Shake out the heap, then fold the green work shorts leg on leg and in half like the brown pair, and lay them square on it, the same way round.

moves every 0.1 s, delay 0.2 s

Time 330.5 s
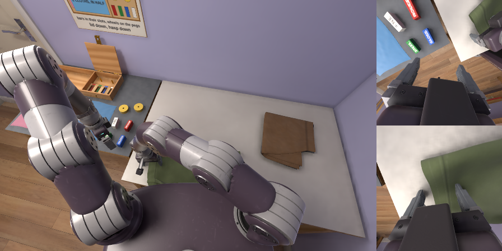C558 R455722333504600500600496500078e485607310 L410682348500600500560500420094e424562321 E500558

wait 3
R502503499500500501492
R504503499
R505502499500500502490
R505503499
R505503499500500501492
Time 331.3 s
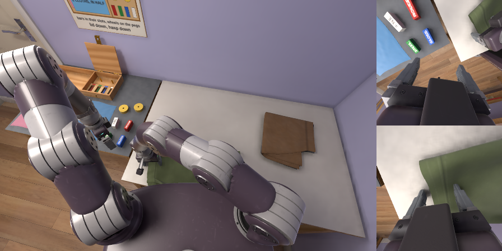C558 R456722333505600500600495500063e485606310 L410682348500600500560500420094e424562321 E500558

R506503499
R505503499500500501492
R505502499
R505503499500500501491
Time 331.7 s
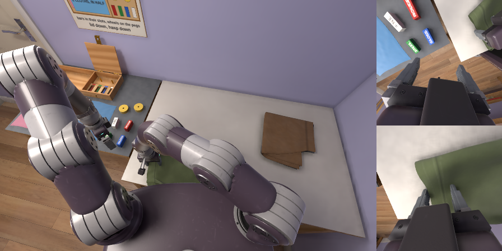C558 R458722333504600500600496500048e486605311 L410682348500600500560500420094e424562321 E500558

R506503499
R505503498500500501492
R506503498
R506503499500500500492
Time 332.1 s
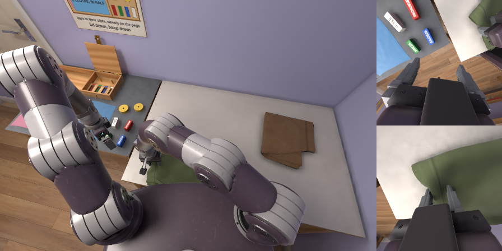C558 R459722333504600500600496500032e486604311 L410682348500600500560500420094e424562321 E500558

R506502498
R506503498499500501490
R507503498
R507503499500500500491
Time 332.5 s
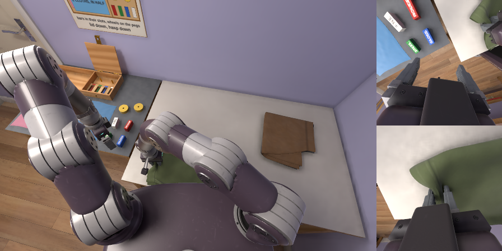C558 R460722333504600500600496500018e487603312 L410682348500600500560500420094e424562321 E500558

R507503499
R505503498500500500494
R504503498500500499494
R504503498500500499495
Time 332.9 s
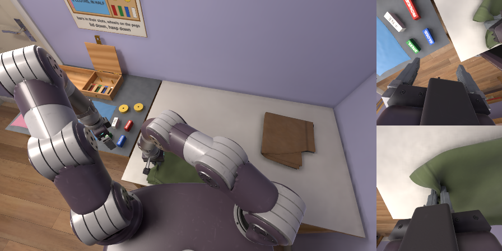C558 R462722333503600500600497500010e488603312 L410682348500600500560500420094e424562321 E500558

R503503498500500500495
R503503498500500500495
hold
hold
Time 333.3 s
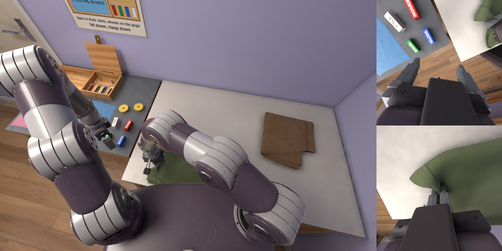C558 R462722333503600500600497500010e488603312 L410682348500600500560500420094e425562321 E500558

hold
R505497498499500500500
R506490498
R507481499500500501500
R508474499500500502500
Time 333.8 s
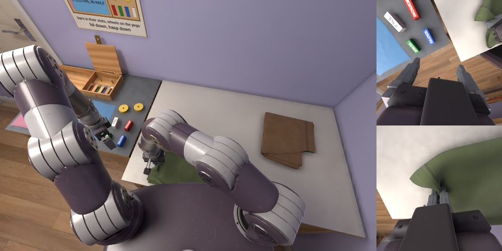C558 R463721333503600500600497500009e488600312 L410682348500600500560500420094e425562321 E500558

R510473498
R513474498 L501499499
R516475499
R518476500
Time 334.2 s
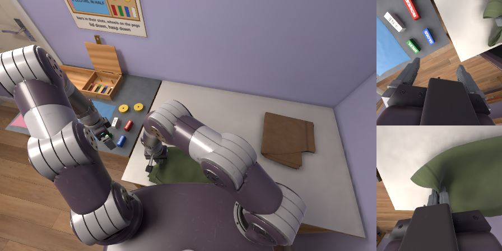C558 R467710333501600500600499500009e492589312 L410682348500600500560500420094e424562321 E500558

R518477500
R519476499
R519476499
R518477499
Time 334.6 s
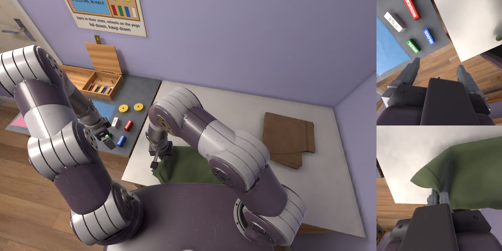C558 R474700333500600500600500500009e498578311 L410682348500600500560500420094e424562321 E500558

R515482499
R511487499
R506493499
R502497500500500500500
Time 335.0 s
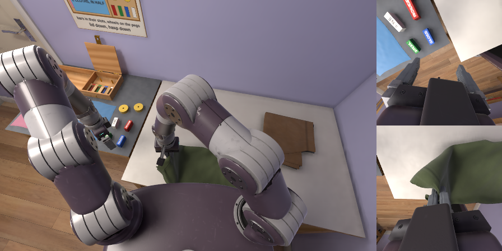C558 R480691333501600500600499500009e503570311 L410682348500600500560500420094e424562321 E500558

hold
hold
hold
hold
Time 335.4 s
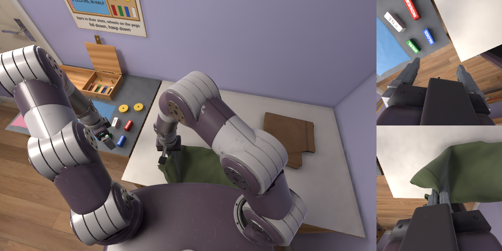C558 R481690333501600499600499500009e503570311 L410682348500600500560500420094e424562321 E500558

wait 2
R508496499500500502500
R516492499500500503500
R525488499500500504500
R532485498500500505500
R534484498500500505500
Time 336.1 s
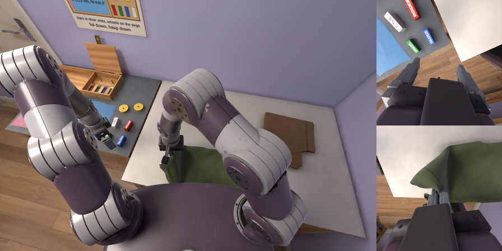C558 R486688333498600499600502500009e509566311 L410683348500600500560500420094e424562321 E500558

R534484499500500505500
R534485499500500505500
R535486499500500505500
R535489498500500506500
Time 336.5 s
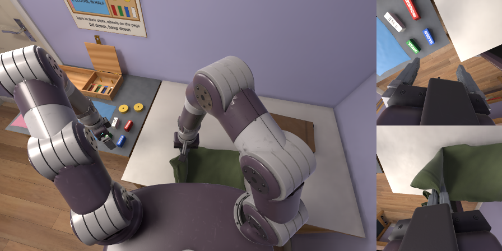C558 R498683333490600500600510500009e518560310 L410682348500600500560500420094e424562321 E500558

R534493498500500506500
R534500499500500507500
R533506499500500508500
R533509499500500509500
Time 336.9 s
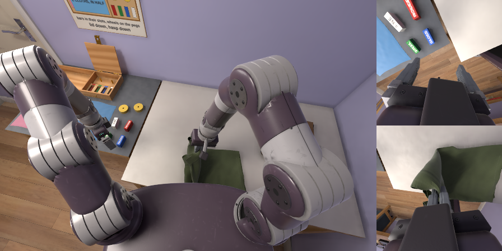C558 R514678333479598500598521500009e537558305 L409682348500600500560500420094e424562321 E500558

R534511499500500509500
R534512499500500509500
R534512499500500509500
R532512499500500509500
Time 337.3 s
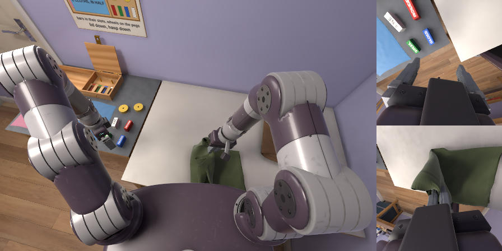C558 R529682333465594500594535500009e550565305 L409682348500600500560500420094e424562321 E500558

R532514500500500509500
R530517499500500508500
R528520499500500507500
R527523500500501507500
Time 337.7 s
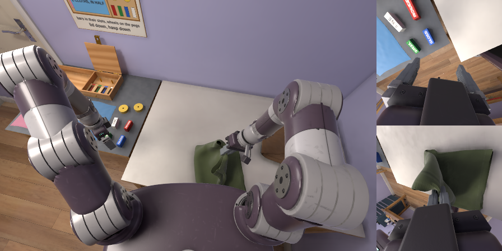C558 R543688333452588500588548500009e564574308 L409682348500600500560500420094e424562321 E500558

R527525500500500507500
R525525499500500507500
R524526499500500507500
R524527499500500506500
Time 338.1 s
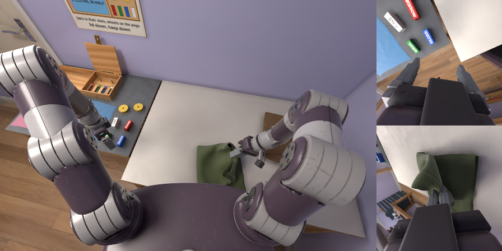C558 R554699333442581500581558500009e577588312 L409682348500600500560500420094e424562321 E500558

R523527500500500505500
R518522500500501504500e521528505
R512516500500501503500e516520505 Le500501501
R506508499
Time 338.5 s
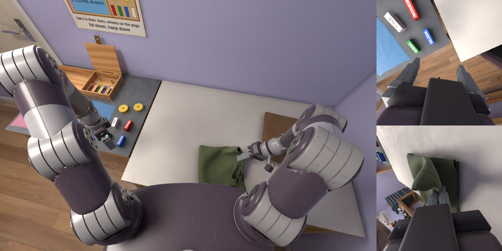C558 R564710333434575500575566500009e588603313 L409682348500600500560500420094e423562321 E500558

hold
hold
hold
hold
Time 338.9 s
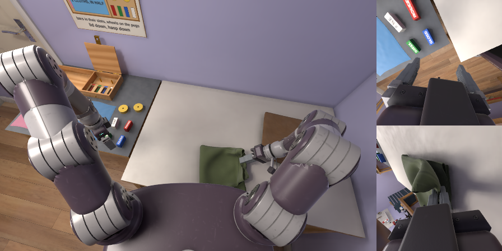C558 R566714333433574500574567500009e590605314 L409682348500600500560500420094e423562321 E500558

hold
R500499500
hold
R500499500
hold
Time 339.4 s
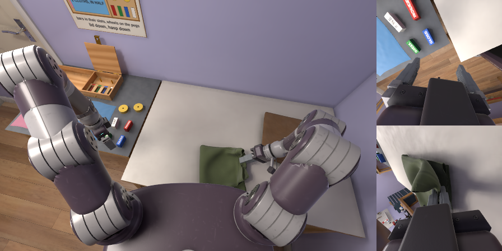C558 R566714333433574500574567500009e590605314 L409682348500600500560500420094e424562321 E500558

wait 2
R502500499
R505501499
R508503499500500499500e506502502
R510503499e507501502
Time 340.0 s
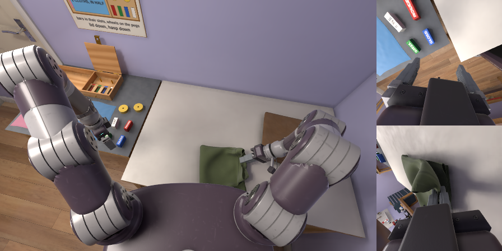C558 R567714333433574500574567500009e590606314 L409682348500600500560500420094e424562321 E500558

R508503500500500499500e505502501
R506502500e503501501
R503500499501500499500
hold
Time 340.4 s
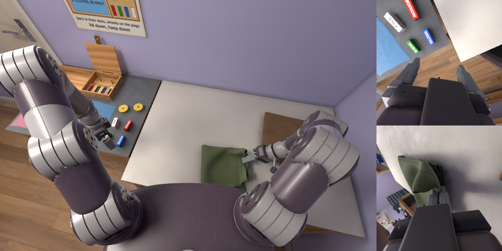C558 R570716333434575500575566500009e593607314 L409682348500600500560500420094e423562321 E500558

hold
hold
R500499499500500500522
hold
hold
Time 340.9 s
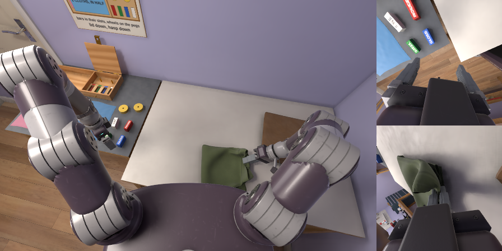C558 R571716333434575500575566500009e593607314 L409682348500600500560500420094e423562321 E500558

hold
hold
hold
hold
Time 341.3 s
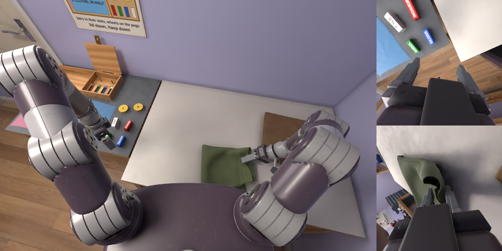C558 R571715333434575500575566500031e593607314 L409682348500600500560500420094e423562321 E500558

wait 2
R506499500500500499500
R513499500500500498500
R520498499500500497500
R524497499500500495500
R525494500500500493500e508489500 Le501500500
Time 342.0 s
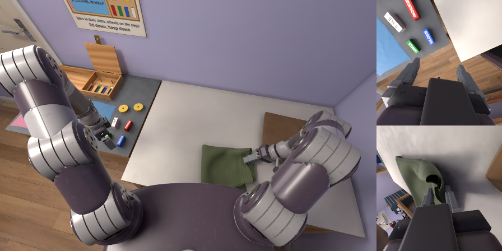C558 R576715333436577500577564500031e595606313 L409682348500600500560500420094e423562321 E500558

R523490500500500492500e506482501 Le500501500
R519484499500500490500e499476499 Le501500500
R515480498500500488535
R509478496499499487500
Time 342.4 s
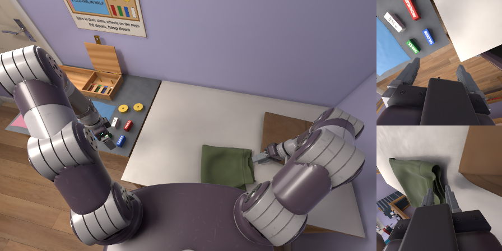C558 R586711333446584501584554500031e597599312 L409682348500600500560500420094e423562320 E500558

R503477494499499486500
R499476492500500485500
R497476491500500485500
R497476491500500485500
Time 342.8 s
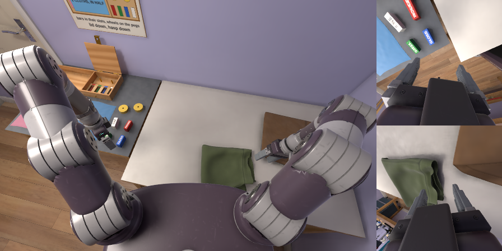C558 R588701331465594500594535500066e590583310 L409682348500600500560500420094e423562320 E500558

R497476491499499486500
R497476491499499486500
R497476491499500486500
R498480493500500488500
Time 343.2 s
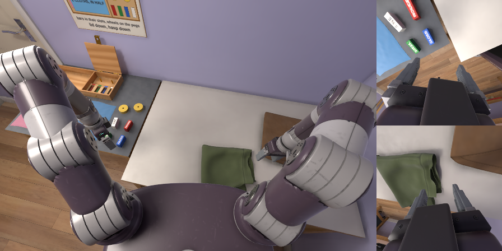C558 R587691328487599500599513500066e580569307 L409682348500600500560500420094e424562321 E500558

R498486495500500492500
R499492497500500496500
hold
hold
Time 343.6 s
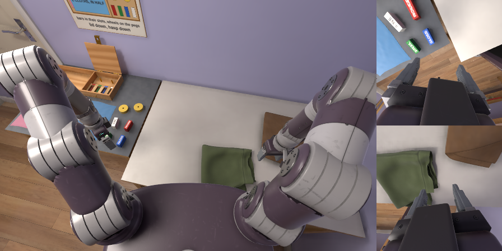C558 R587685326500600500600500500066e574561304 L409682348500600500560500420094e424562321 E500558

hold
hold
B499501494
B497504485
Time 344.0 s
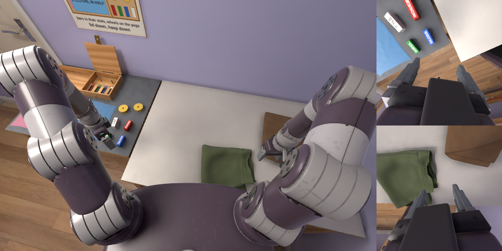C558 R587685326500600500600500500066e573562304 L409682348500600500560500420094e424562321 E500558

B494507474
B492510464
B491513454
B489515445
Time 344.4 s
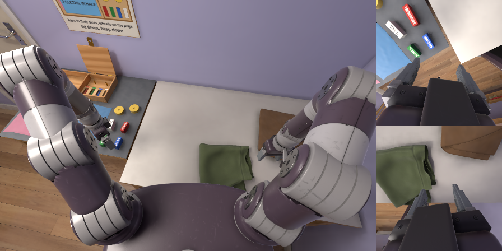C558 R586685325500600500600500500066e573561304 L409682348500600500560500420094e423562320 E500558

B487517437
B486519431
B486521426
B485522423
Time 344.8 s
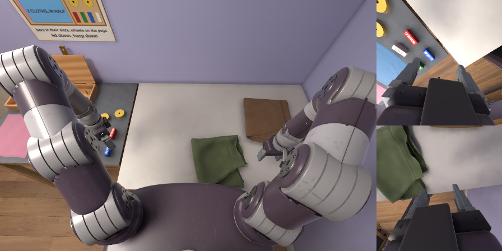C558 R586685325500600500600500500066e573562304 L409682348500600500560500420094e423562320 E500558

B485522421
B485522421
B485522421
B485521425
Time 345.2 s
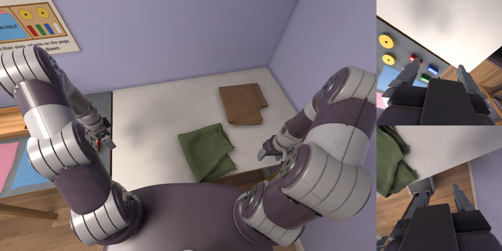C558 R587685326500600500600500500066e573562305 L409682348500600500560500420094e424562321 E500558

B486520429
B487518436
B488516442
B490513450
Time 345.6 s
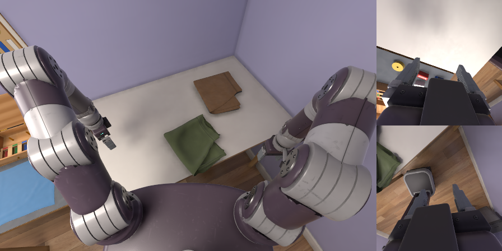C558 R587685326500600500600500500066e573562305 L409682348500600500560500420094e424562321 E500558

B492510460
R501500500 B494508470
B496505481
B498502491
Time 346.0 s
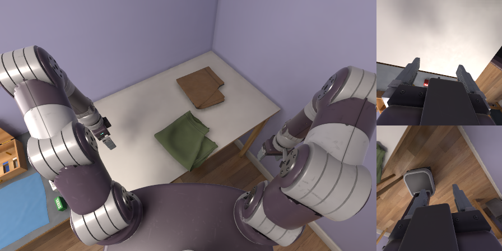C558 R587685326500600500600500500066e573562306 L409682348500600500560500420094e424562321 E500558

hold
hold
hold
hold
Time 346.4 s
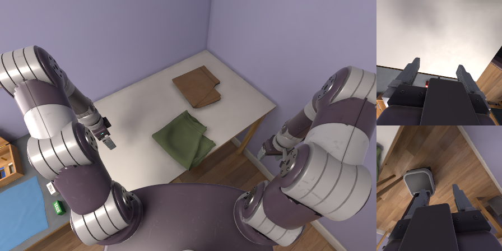C558 R587685326500600500600500500066e573562304 L409682348500600500560500420094e424562321 E500558

hold
R493500499500498500513 L503500500500497500484
R485501500500496500500 L508502502500493499500
R477502502501495499500 L512503504500489499500
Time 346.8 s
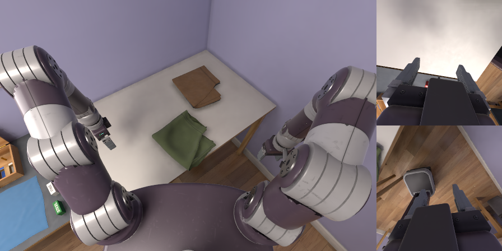C558 R585685326500600500600500501067e573562305 L410682348500600500561500421084e424562321 E500558

R471502502501494499500 L515504505500485499500
R469502502501492499500 L517504505500484499500
R468502501501492499500 L517504505501484499500
R468503501501492500500 L517504505501484498500
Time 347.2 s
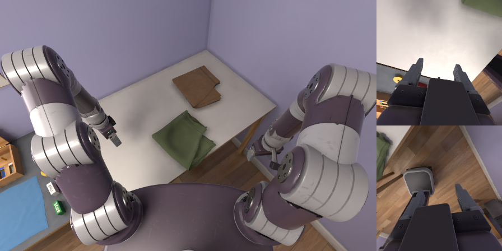C558 R574686327502600501599498511079e565561307 L416684350501600500576499435078e427563323 E500558

R468503502501492500500 L517504505500484498500
R467503502500492499500 L517504506500484498500
R467503502500493499500 L517504506500484499500
R467503502501493500500 L516504505501484499500
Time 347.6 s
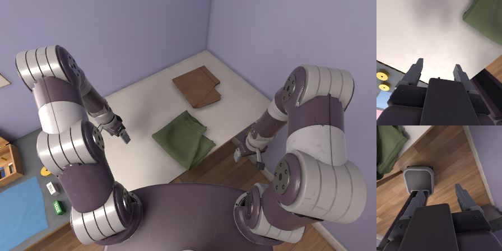C558 R560687328504600501597496522079e555563307 L423687353504600501590497456078e431565326 E500558

R467503501501492500500 L516504505501485498500
R468503501501492500500 L517504505500485498500
R468503502501492500500 L517504506500484499500
R468503502501492500500 L517504506500484499500
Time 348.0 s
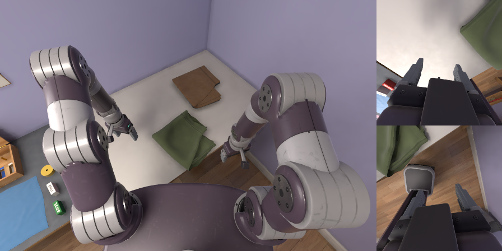C558 R546689330505600503594494533079e544565306 L431689356505600502598496479078e435567329 E500558

R467503502500492500500 L517504505501484498500
R467503502500492500500 L517504505501484498500
R468503502501492500500 L517504505500484498500
R468503502501492500500 L517504506500484499500
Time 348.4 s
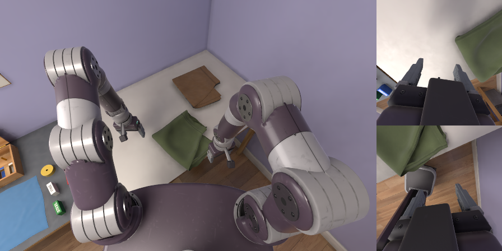C558 R532690331507600504589492544079e535567305 L438691358506600504600494503078e440569331 E500558

R467502502501492500500 L517504506500485499500
R467503502500492500500 L517504506501485498500
R468503502500493500500 L517504506501484498500
R468505503501493500500 L517505506500484499500
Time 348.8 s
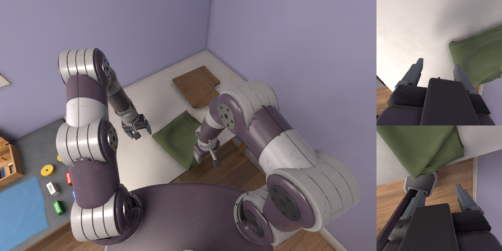C558 R517692332508600506583490554079e526570305 L445693361507600505596492526078e444571333 E500558

R469507502501492500500 L516507506500484499500
R471512502500492500500 L516511506501484498500
R472517503501493499500 L516515506501484497500
R473523503501494499500 L516519507500485497500
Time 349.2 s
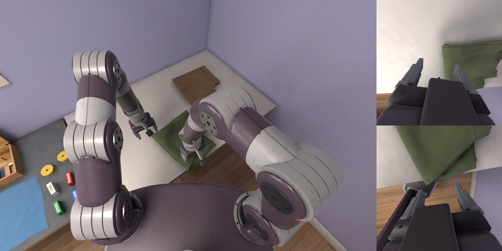C558 R504695333508599507577489563079e517574305 L452697364507599507586490550078e449574336 E500558

R476526502501495499500 L515521507500485497500
R481522502501496499500 L512518505501488498500
R486516501501497500500 L509512504501491498500
R493508500 L505505502
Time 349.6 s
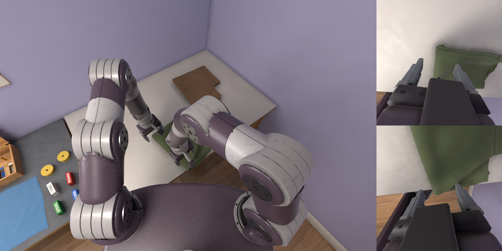C558 R494706334511599509571486569079e509585306 L458706366509599509573487567078e453583338 E500558

R499502499 L502501500
R501500499
hold
hold
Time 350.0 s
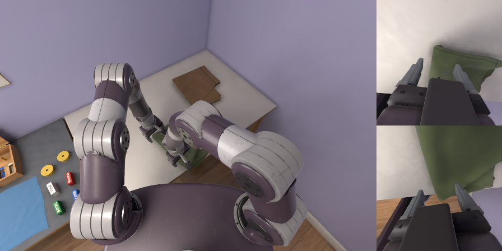C558 R492708335510599510570486570079e507588307 L460708367510599510570486570078e454585339 E500558

R500502500 L501502499
R500506500 L501506498
R500510500 L501510498
R501513500 L501512498
R501514500 L501514497
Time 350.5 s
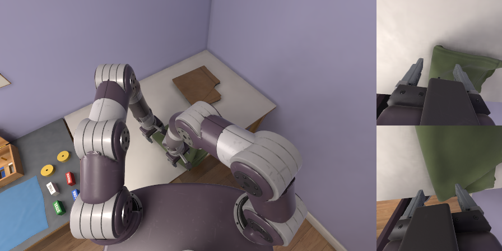C558 R492710335510599510571486570079e506590308 L460710367510599510570486570078e454587340 E500558

R501514500 L501514498
R500511500 L501511498
R500507500 L501507499
R500503499
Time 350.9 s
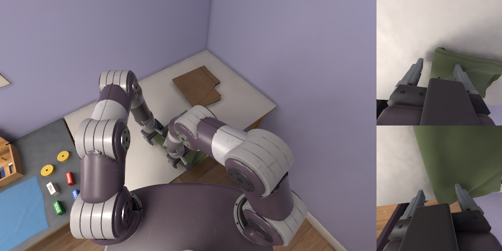C558 R492716335510599509570486570079e505596309 L460716367510599510570486570078e454593340 E500558

L501500499500499501500
hold
L501499499500500500500
hold
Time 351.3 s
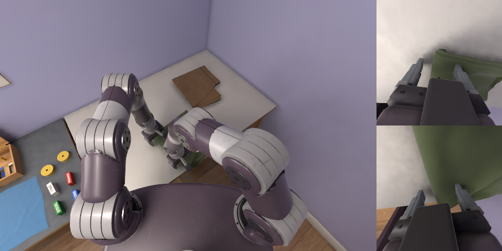C558 R492718335510599510571486570079e505597309 L460718367509599510570486570078e455594340 E500558

R501500499
R501501499 L501500498
R501502500 L501501499
R501502500 L501501499
